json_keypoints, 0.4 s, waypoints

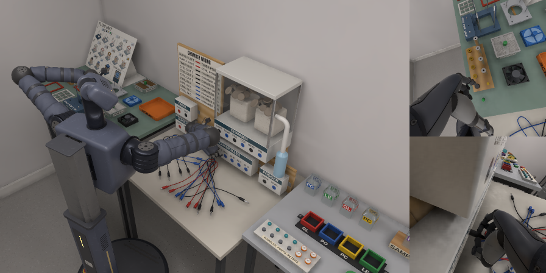R 609 -261 835, 37 -10 -92, -26 -96 -1, 3, tips 16 34 105, 18 61 108, 6 45 62, -10 43 56, -22 42 51. L 414 340 1057, 17 -49 -85, 0 -87 50, 72, tips 15 12 123, 16 -106 124, 6 -44 74, -10 -40 66, -21 -39 60. Base. Camera -743 -964 2133, 69 40 -61, 50 -86 1
{"right": {"points": [564.3, -249.1, 945.8, 611.7, -249.3, 834.9, 605.5, -271.9, 834.8], "thumb": [16.1, 34.4, 105.3], "index": [18.1, 60.7, 107.9], "middle": [6.4, 45.0, 62.4], "ring": [-9.9, 43.0, 55.6], "little": [-21.9, 41.9, 50.5]}, "left": {"points": [393.1, 399.5, 1158.8, 413.9, 300.5, 1079.6, 414.1, 380.2, 1033.5], "thumb": [15.1, 12.3, 123.0], "index": [15.5, -105.6, 123.8], "middle": [6.2, -44.1, 73.9], "ring": [-9.9, -40.2, 66.2], "little": [-21.0, -39.1, 59.5]}, "base": [0.0, 0.0, 0.000]}

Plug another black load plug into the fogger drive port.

{"right": {"points": [510.0, -263.2, 965.7, 557.5, -269.7, 854.9, 546.0, -294.8, 854.8], "thumb": [17.0, 30.9, 105.9], "index": [18.2, 63.4, 107.2], "middle": [6.4, 44.0, 68.0], "ring": [-9.9, 41.5, 59.6], "little": [-21.4, 40.4, 53.5]}, "left": {"points": [392.3, 401.0, 1158.3, 414.1, 301.7, 1079.7, 413.2, 380.5, 1033.2], "thumb": [15.1, 12.0, 123.1], "index": [15.7, -105.7, 124.2], "middle": [6.1, -44.1, 73.8], "ring": [-10.0, -40.3, 65.7], "little": [-21.6, -39.1, 60.1]}, "base": [-0.3, 0.0, 0.000]}
